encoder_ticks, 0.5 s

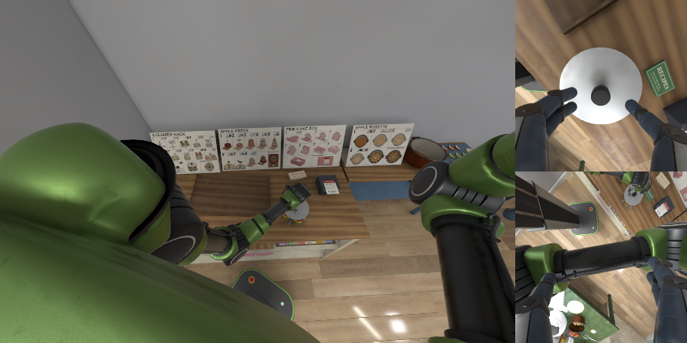R joints -4 76 129 -3 115 2, 274 -203 1613, 0 0 -100, 100 0 0, 126, tips 0 -75 146, 12 74 147, -12 74 147. L joints -18 8 84 -13 -53 -159, 563 82 943, 0 -1 -100, 100 -3 0, 68, tips 0 44 145, 12 -42 147, -12 -42 147. Torso joints 823. Base. Head 33 54. Camera 97 40 1819, 49 32 -81, 54 -84 0
2003,2914,3519,2017,3353,2069,126,0,-75,146,12,74,147,-12,74,147,1839,2135,2999,1899,1447,238,68,0,44,145,12,-42,147,-12,-42,147,823,0,0,2048,2423,2662

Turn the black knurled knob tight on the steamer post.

2003,2914,3519,2016,3353,2069,126,0,-75,146,12,74,147,-12,74,147,1806,2009,3254,1805,1271,382,70,0,44,145,12,-43,147,-12,-43,147,823,0,0,2048,2423,2662
